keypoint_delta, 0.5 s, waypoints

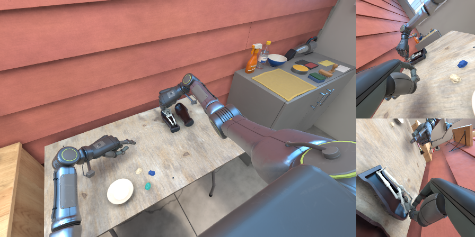R -78 661 774, -24 87 44, -89 -2 -45, 2, tips 18 41 148, 19 69 150, 8 53 75, -12 51 67, -26 50 60. L -275 691 460, 24 93 28, -59 37 -72, 0, tips 39 -93 112, 34 -131 144, 6 -48 76, -12 -44 70, -26 -45 65. Camera 737, 0 70 71, 100 0 0

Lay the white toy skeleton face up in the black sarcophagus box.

R500508501498499499506499503t501511497i502489496m500500501r500500500l500500500 L500500500t501500500i500500500m500500500r500501500l501501500
